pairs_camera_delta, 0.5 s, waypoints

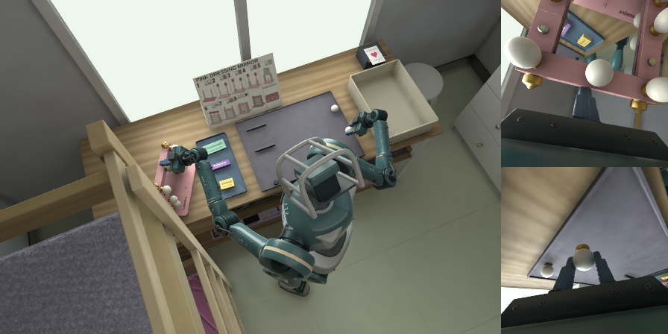R 494 -187 1940, -42 21 88, -32 88 -36, 35. L -384 -16 1695, -82 15 55, -8 92 -38, 0. Base. Camera 1800, -6 -41 -91

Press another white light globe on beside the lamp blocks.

R: position x=-107 y=-5 z=-49 rotation rx=+7.8 ry=-9.6 rz=-18.7 grip=-34 | L: position x=-2 y=+17 z=+28 rotation rx=-1.4 ry=+3.4 rz=-2.1 grip=+1 | base forward=+0 left=+0 turn_left=+0.0
